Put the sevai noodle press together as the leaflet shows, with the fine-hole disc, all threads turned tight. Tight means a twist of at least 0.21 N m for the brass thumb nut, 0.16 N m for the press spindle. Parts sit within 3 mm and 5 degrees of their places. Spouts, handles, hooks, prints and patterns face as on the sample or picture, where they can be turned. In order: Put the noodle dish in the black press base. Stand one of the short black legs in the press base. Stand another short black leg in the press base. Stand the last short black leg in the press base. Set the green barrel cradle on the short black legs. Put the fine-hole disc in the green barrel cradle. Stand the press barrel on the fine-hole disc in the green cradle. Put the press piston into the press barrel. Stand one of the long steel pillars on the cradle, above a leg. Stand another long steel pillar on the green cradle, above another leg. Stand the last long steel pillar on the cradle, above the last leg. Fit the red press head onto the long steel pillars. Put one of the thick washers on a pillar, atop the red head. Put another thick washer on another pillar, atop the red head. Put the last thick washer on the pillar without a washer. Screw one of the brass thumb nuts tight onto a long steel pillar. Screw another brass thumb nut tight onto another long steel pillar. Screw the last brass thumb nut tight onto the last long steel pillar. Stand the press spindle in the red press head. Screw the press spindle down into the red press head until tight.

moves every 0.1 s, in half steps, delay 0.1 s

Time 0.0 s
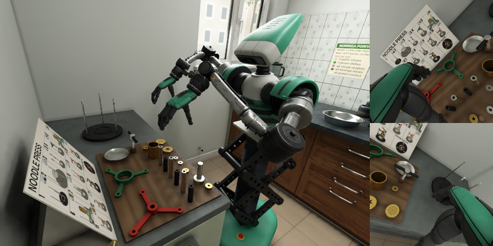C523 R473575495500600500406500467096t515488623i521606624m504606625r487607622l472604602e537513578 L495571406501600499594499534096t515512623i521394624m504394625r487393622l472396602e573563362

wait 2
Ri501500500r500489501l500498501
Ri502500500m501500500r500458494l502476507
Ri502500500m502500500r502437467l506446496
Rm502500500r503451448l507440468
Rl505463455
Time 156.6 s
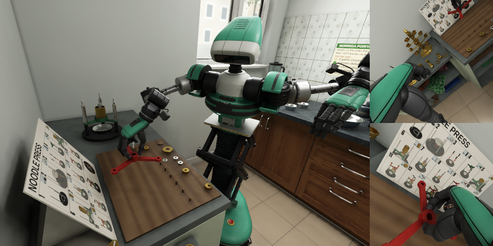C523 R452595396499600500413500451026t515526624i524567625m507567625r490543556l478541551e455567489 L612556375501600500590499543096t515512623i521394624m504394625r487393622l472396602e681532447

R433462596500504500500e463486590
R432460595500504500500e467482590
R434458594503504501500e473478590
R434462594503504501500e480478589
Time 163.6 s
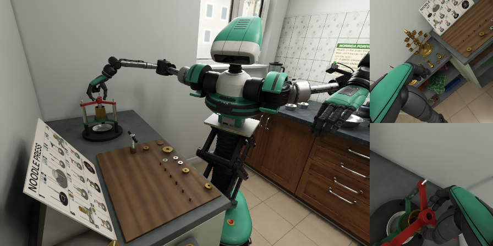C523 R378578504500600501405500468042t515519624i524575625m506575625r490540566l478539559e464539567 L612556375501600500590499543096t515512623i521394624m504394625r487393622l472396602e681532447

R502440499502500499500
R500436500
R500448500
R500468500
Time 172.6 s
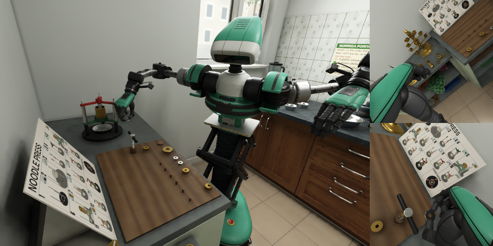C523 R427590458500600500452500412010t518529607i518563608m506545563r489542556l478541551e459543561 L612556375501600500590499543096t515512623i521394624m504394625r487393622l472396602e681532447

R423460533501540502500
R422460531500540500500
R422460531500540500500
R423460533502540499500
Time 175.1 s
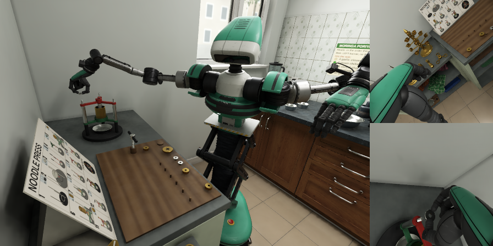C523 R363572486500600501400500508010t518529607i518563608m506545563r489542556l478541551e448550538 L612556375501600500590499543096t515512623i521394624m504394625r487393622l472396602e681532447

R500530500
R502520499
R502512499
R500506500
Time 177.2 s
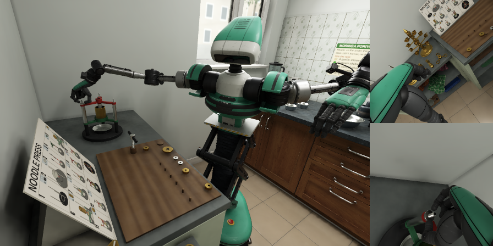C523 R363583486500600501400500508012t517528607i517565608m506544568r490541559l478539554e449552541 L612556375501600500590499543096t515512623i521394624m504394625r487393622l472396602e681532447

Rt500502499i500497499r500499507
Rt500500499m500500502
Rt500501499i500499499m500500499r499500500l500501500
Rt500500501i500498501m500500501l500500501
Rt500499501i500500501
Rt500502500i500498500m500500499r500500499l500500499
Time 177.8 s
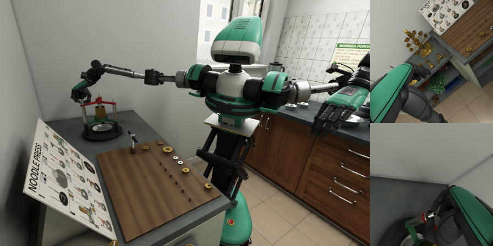C523 R363583487500600501400500508007t517531606i518561608m506544574r489540566l479539559e449552541 L612556375501600500590499543096t515512623i521394624m504394625r487393622l472396602e681532447

Rt500501500i500499500m499500500r501500500l500501500
Rt500503499i500497499m500500499l500500499
Rt500501500i500500501m500500501r500500501l501500501
hold
R500502500i500501500
R499504498
R499506498
R501504497
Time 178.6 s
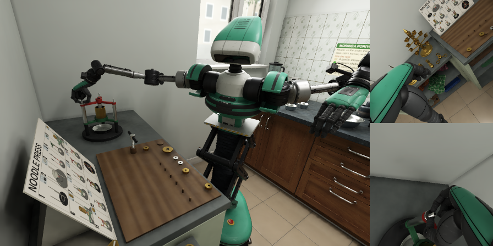C523 R363583486500600501400500508004t517533606i518560607m506543574r490540566l479539560e449552541 L612556375501600500590499543096t515512623i521394624m504394625r487393622l472396602e681532447

hold
R501504502
R500502504
R501502506i499500501
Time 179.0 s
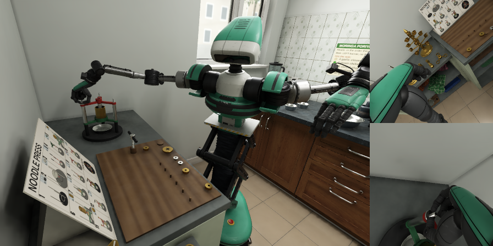C523 R363583486500600500400500508004t517533606i518560607m506543574r490540566l479539560e449552541 L612556375501600500590499543096t515512623i521394624m504394625r487393622l472396602e681532447

Rt500500501
R500502504i499501502
hold
R499504503
hold
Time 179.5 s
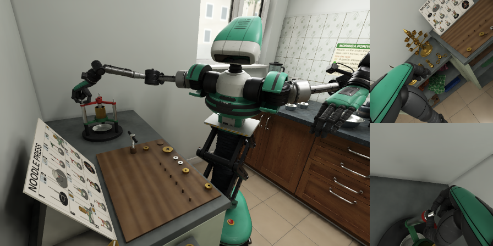C523 R363583487500600500400500508004t517533607i518560608m506543574r490540566l479539560e449552542 L612556375501600500590499543096t515512623i521394624m504394625r487393622l472396602e681532447

R498502501t500497500i499504501
R498488501t499490500i498511501
R499468498t499487500i497516500
R501440497t499491500i498511499
R507424495500496500500t500497500i500502499
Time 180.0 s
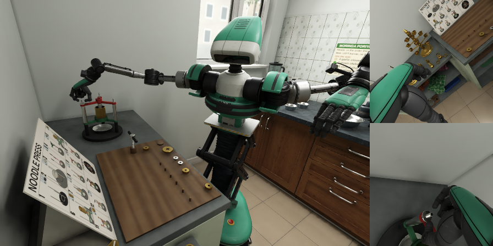C523 R363578487500600500400500508023t516522607i516575608m506544574r490540566l479539560e449551540 L611556375501600500590499543096t515512623i521394624m504394625r487393622l472396602e681532447

R523436492500486500500
R540462487500476500500i500497500
R552492484500466500500
R557510482500462500500
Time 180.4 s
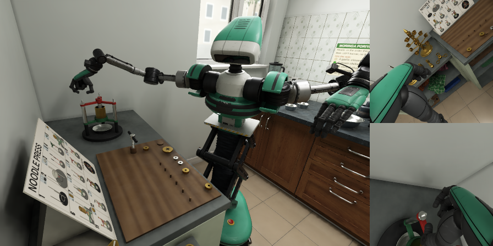C523 R370569484500600501400500494021t517522607i517572608m506544574r490540566l479539560e450549543 L612556375501600500590499543096t515512623i521394624m504394625r487393622l472396602e681532447

R560520478500460500500
R562526478500460500500
R562528478499460498500
R562528478499460498500
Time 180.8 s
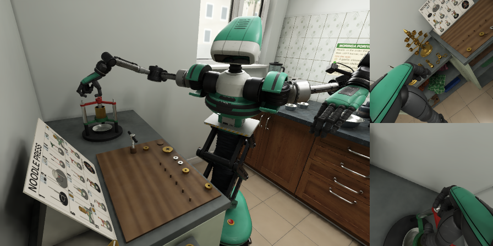C523 R381573480499600501406500467021t517522607i517572608m506544574r490540566l479539560e454547554 L612556375501600500590499543096t515512623i521394624m504394625r487393622l472396602e681532447

R562528478499458498500
R562530478500458500500
R562530478499460498500
R562530478499460498500
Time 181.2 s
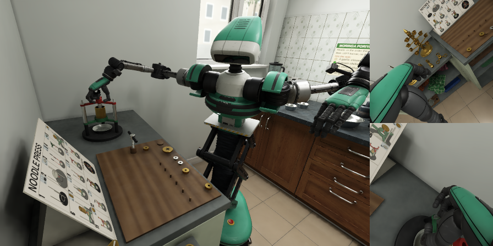C523 R394579475500600501419500442021t517522607i517572608m506544574r490540566l479539560e458543560 L612556375501600500590499543096t515512623i521394624m504394625r487393622l472396602e681532447

R560526478499460498500e513496520
R560528478500460500500
R560528478500460500500
R561530480500460500500
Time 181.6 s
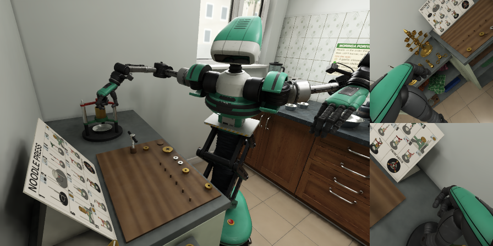C523 R406585470499600501438500422021t517522607i517572608m506544574r490540566l479539560e460542563 L612556375501600500590499543096t515512623i521394624m504394625r487393622l472396602e681532447

R562528478499460498500
R562528478499460498500
R560528478499460498500
R560528478500460500500
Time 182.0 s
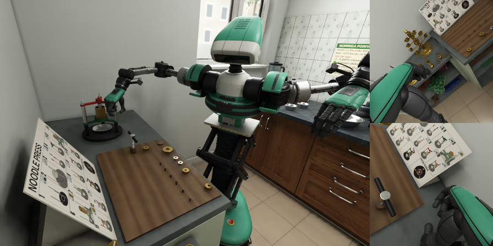C523 R417590466500600501459500409021t517522607i517572608m506544574r490540566l479539560e461542564 L612556375501600500590499543096t515512623i521394624m504394625r487393622l472396602e681532447

R560528478500460500500
R562528478500460500500
R562528478499460498500
R562528478499460498500
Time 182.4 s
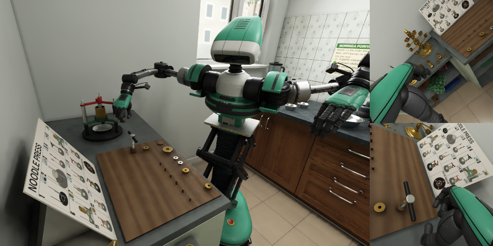C523 R430597461499600501489501401021t517522607i517572608m506544574r490540566l479539560e460543563 L612556375501600500590499543096t515512623i521394624m504394625r487393622l472396602e681532447

R562528478500460500500
R560528478500460500500
R562528478500460500500
R560530478499460498500
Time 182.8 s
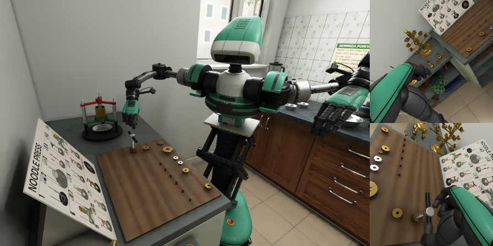C523 R443602456499600500517501401021t517522607i517572608m506544574r490540566l479539560e458545560 L612556375501600500590499543096t515512623i521394624m504394625r487393622l472396602e681532447

R562530478500460500500
R560528478500460500500
R562526478500460500500
R560528478502460499500
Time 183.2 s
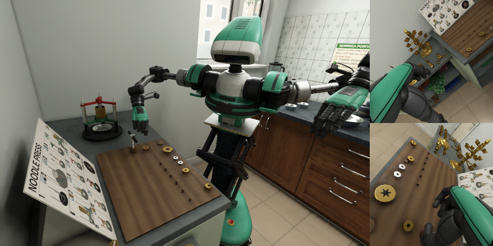C523 R453608452499600500540501408021t517522607i517572608m506544574r490540566l479539560e455548555 L612556375501600500590499543096t515512623i521394624m504394625r487393622l472396602e681532447

R562528478502460499500
R560528478500460500500
R562528478499460498500
R562528478499460498500e485526450
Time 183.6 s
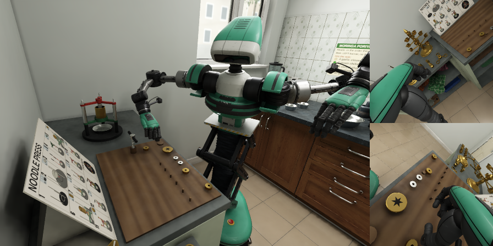C523 R467614447499600501567501425021t517522607i517572608m506544574r490540566l479539560e451556545 L612556375501600500590499543096t515512623i521394624m504394625r487393622l472396602e681532447

R562528478500460500500
R560528478500460500500
R560528478500460500500
R560528478500460500500
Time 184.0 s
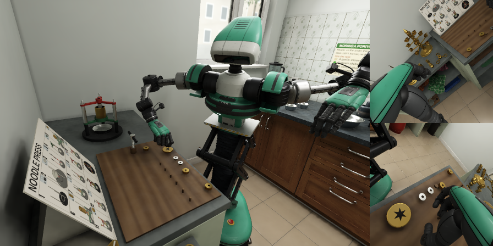C523 R480620442500600501585501447021t517522607i517572608m506544574r490540566l479539560e448562533 L612556375501600500590499543096t515512623i521394624m504394625r487393622l472396602e681532447

R560528478500462500500
R559526479500464500500
R548520484500470500500
R532514488500478500500
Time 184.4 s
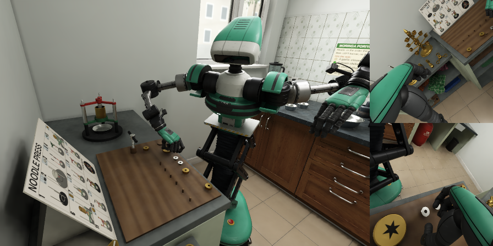C523 R491625438499600501595501470021t517522607i517572608m506544574r490540566l479539560e448568522 L612556375501600500590499543096t515512623i521394624m504394625r487393622l472396602e681532447

R517508495
hold
hold
hold
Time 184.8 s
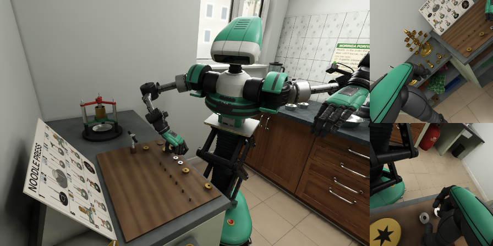C523 R493626437499600501597501474021t517522607i517572608m506544574r490540566l479539560e449569519 L612556375501600500590499543096t515512623i521394624m504394625r487393622l472396602e681532447

R500512500
R500526500t500502500i500497500
R500536500t500504500i500495500
R500532500i501495500
R500520500t501503500i501495500
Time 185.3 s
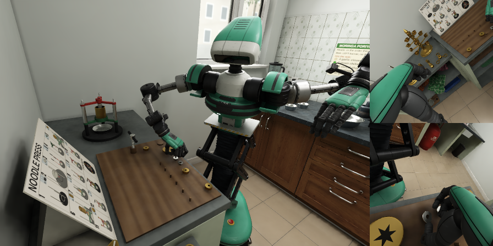C523 R493632437499600501597501474017t517524607i517568608m506544574r490540566l479539560e449571519 L612556375501600500590499543096t515512623i521394624m504394625r487393622l472396602e681532447

Rt501502500i501495500
R500500500t500502500i500495500
Rt500503500i500495500
Rt500500499i500499500
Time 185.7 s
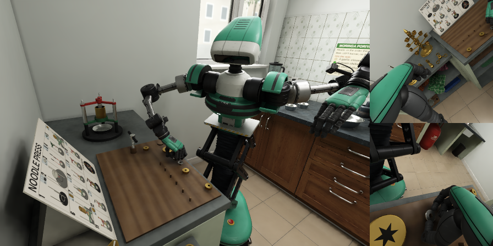C523 R493633437499600501597501474012t517527607i518563608m506544574r490540566l479539560e450572519 L612556375501600500590499543096t515512623i521394624m504394625r487393622l472396602e681532447

Rt500502499i500498499m500500499r500500499l500500499
Rt500503498i501497498m500500497r500500497l500500498
Rl500500497
Rt500504499i501495498m500500497r500500497
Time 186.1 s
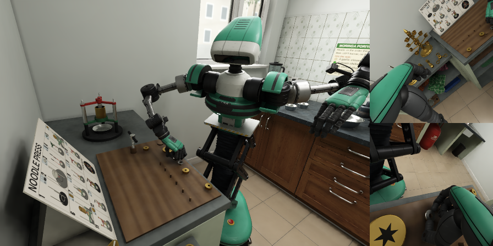C523 R493633437499600501597501474010t517528606i518563608m506544572r490540564l479539558e450572519 L612556375501600500590499543096t515512623i521394624m504394625r487393622l472396602e681532447

R500494500i501494498m500500497r500500497l501500497
R500486500t501504498i501493497m500500497r500500497
R500472500t501506497i501492497m500500497r500500497l501501498e496484502
R495458504m500500497r500501497l500501498
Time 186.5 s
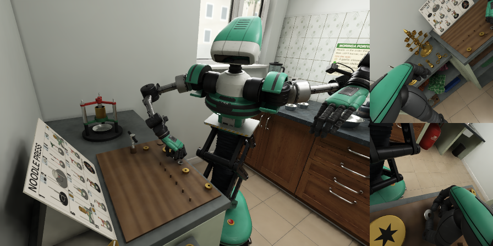C523 R493632437499600501597501474009t518529607i518562608m506544568r490540561l479539555e449571519 L612556375501600500590499543096t515512623i521394624m504394625r487393622l472396602e681532447

R474442516500508500500
R453434531500518500500m500500497r500501498l500500498
R429428543500526500500
R420432552500530500500
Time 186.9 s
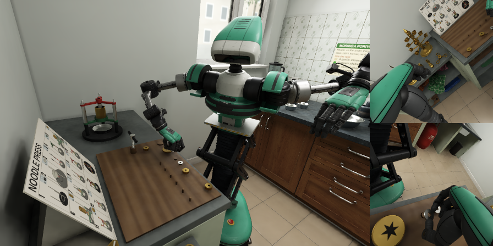C523 R487620441499600501594501466009t518529607i518562608m506544565r490541558l479540553e448563529 L612556375501600500590499543096t515512623i521394624m504394625r487393622l472396602e681532447

R415434556500532500500m500501498r500501498l500501499
R413438557500532500500
R413438555502532499500
R413438555502532499500r499501499l500501499
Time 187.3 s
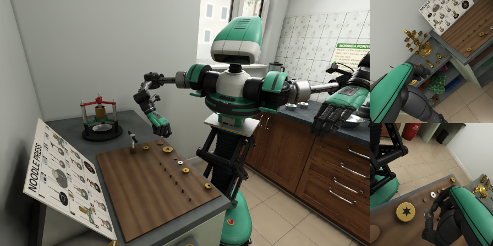C523 R472608451499600500586501449009t518529607i518562609m506545563r490542556l478541552e450555543 L612556375501600500590499543096t515512623i521394624m504394625r487393622l472396602e681532447

R411438556500532500500
R411438556500532500500
R413438555500532500500
R413438555502532499500
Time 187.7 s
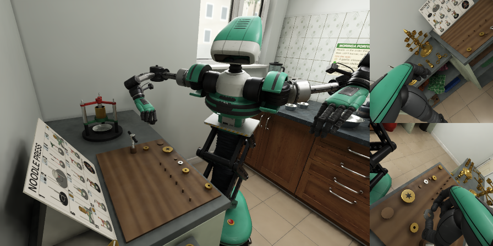C523 R452594464500600500570500429009t518529607i518562609m506545563r490543556l478542551e457545559 L612556375501600500590499543096t515512623i521394624m504394625r487393622l472396602e681532447

R411440556502532499500e524486535
R411440556502532499500
R413440555500532500500
R413438557501532502500
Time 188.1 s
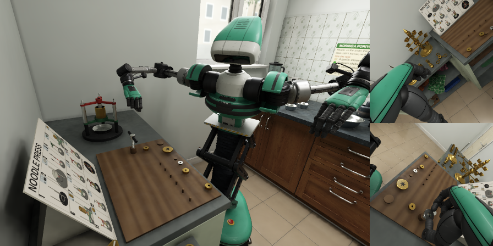C523 R435582475501600500553500415009t518529607i518562609m506545563r490543556l478542551e462542565 L612556375501600500590499543096t515512623i521394624m504394625r487393622l472396602e681532447

R413438557501532502500
R413438555502534499500
R411442556500534500500
R409448557501534502500
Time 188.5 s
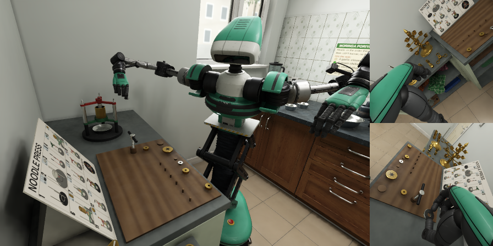C523 R418569487501600500532500405009t518529607i518562609m506545563r490543556l478542551e462541566 L612556375501600500590499543096t515512623i521394624m504394625r487393622l472396602e681532447

R413470555501532502500
R423494548503528501500
R447522534502520499500
R472536516t499505497
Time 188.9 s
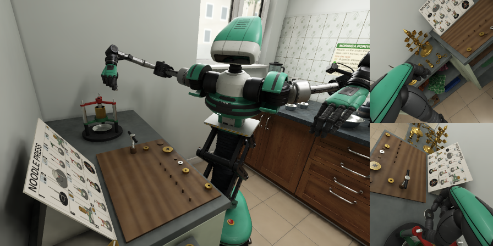C523 R401565498501600500511500401009t518529607i518562609m506545563r490543556l478542551e461542564 L612556375501600500590499543096t515512623i521394624m504394625r487393622l472396602e681532447

R489530505501504502500
hold
hold
R502500499
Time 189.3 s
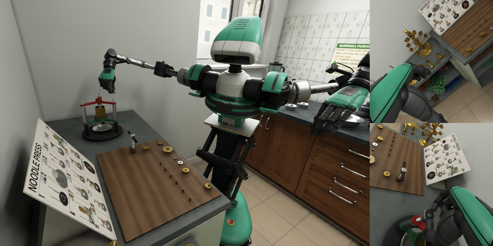C523 R399569499500600500508500400009t518529607i518562609m506545563r490543556l478542551e462541565 L612556375501600500590499543096t515512623i521394624m504394625r487393622l472396602e681532447

hold
R500508500
R497524499
R496534500
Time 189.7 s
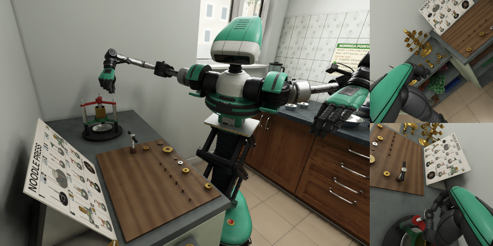C523 R399570499500600500508500400009t518529607i518562609m506545563r490543556l478542551e462541565 L612556375501600500590499543096t515512623i521394624m504394625r487393622l472396602e681532447

R498534501
R500524500i502491495
R500516500
R500510500
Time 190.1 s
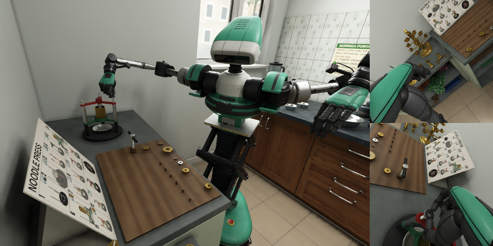C523 R399576499500600500508500400009t518529607i518562608m506545563r490543556l478542551e462541566 L612556375501600500590499543096t515512623i521394624m504394625r487393622l472396602e681532447

R500508500
R500506500
R500506500
R501506502
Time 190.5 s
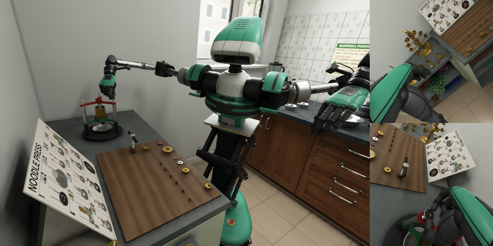C523 R399578499500600501508501400009t518529607i518562608m506545563r490543556l478542551e463541566 L612556375501600500590499543096t515512623i521394624m504394625r487393622l472396602e681532447

hold
hold
hold
R500512500
R500522500t499504498i501493497
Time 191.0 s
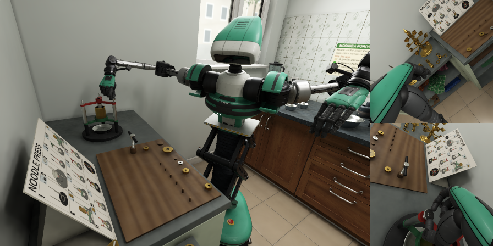C523 R399579499500600501508501400009t518529607i518562608m506545563r490543556l478542551e463541566 L612556375501600500590499543096t515512623i521394624m504394625r487393622l472396602e681532447

R500522500t500501499i501498499
Rt500499500i500501500
R500502500t500498500
Rt500497501i499502500
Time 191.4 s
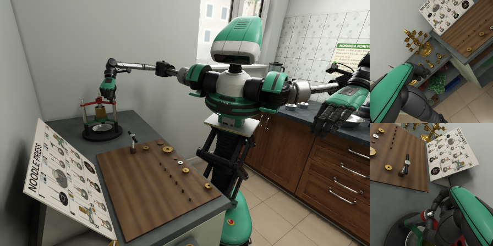C523 R399582499500600501508501400010t518529607i518563608m506545563r490543556l478542551e463541566 L612556375501600500590499543096t515512623i521394624m504394625r487393622l472396602e681532447

Rt500504499i500497499m500499511r501498510l501497509
Rt500507497i500494497m500499509r500498508l501498507
Rt500505499i500498500m500500509r500499508l501498507
Rt500501500i500499500l500500502
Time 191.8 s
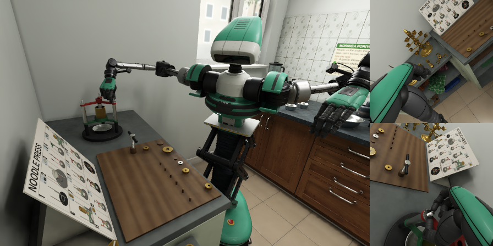C523 R399582499500600501508501400004t518533606i518559607m506543571r490540564l479539558e463541566 L612556375501600500590499543096t515512623i521394624m504394625r487393622l472396602e681532447

Rt500499501i500501501l500500502
Ri500499500
Rt500501500i500501500
Rt500501500
R500502500
R502506499
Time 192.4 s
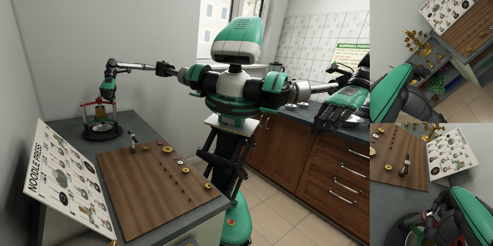C523 R399582499500600501508501400005t518533606i518561608m506544574r490541566l478539560e463541566 L612556375501600500590499543096t515512623i521394624m504394625r487393622l472396602e681532447

R502508499
R504504500
R503504501i500500501
R498504501
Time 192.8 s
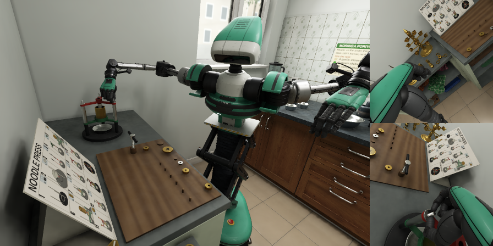C523 R399583499500600500508500400004t517533606i518561607m506544574r490541566l478539560e463541567 L612556375501600500590499543096t515512623i521394624m504394625r487393622l472396602e681532447

R494504501
R493504499i499500501
R494504501
hold
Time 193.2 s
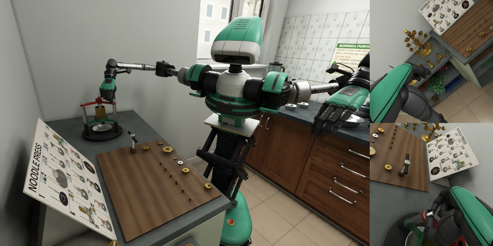C523 R398583499500600500508500400003t518534606i518560607m506544574r490541566l478539560e463541566 L612556375501600500590499543096t515512623i521394624m504394625r487393622l472396602e681532447

Ri499501502
hold
hold
R500488500t499493501i498508501
R502468499t499488500i497516501
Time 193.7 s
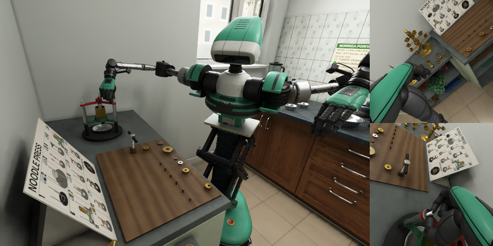C523 R398582499500600501508501400006t517532607i518562608m506544574r490541566l478539560e463541566 L612556375501600500590499543096t515512623i521394624m504394625r487393622l472396602e681532447

R504440498500498500500t499491500i498514500
R511428495500496500500t500494500i500505499
R536446478500490500500t500498500i500499499
R562480458500482500500
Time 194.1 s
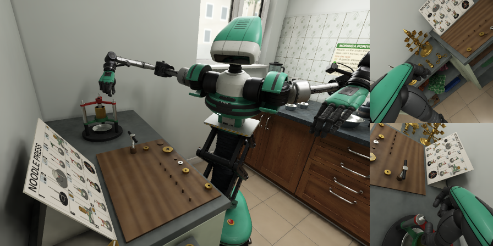C523 R401571498500600500511500401022t517522607i517573608m506544574r490541566l478539560e462541565 L612556375501600500590499543096t515512623i521394624m504394625r487393622l472396602e681532447

R580516444500476500500
R587536439500474500500e506504508
R591548439500474500500
R591552437499474498500
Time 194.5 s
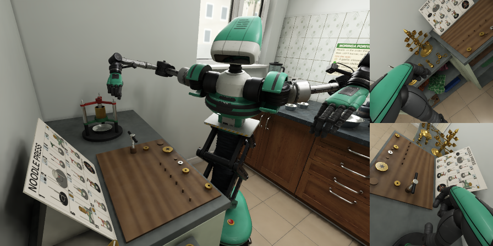C523 R417576485499600500528501404021t517522607i517573608m506544574r490541566l478539560e463541567 L612555375501600500590499543096t515512623i521394624m504394625r487393622l472396602e681532447

R591556439499474498500
R591554437499472498500
R589552440500472500500
R589552440500474500500
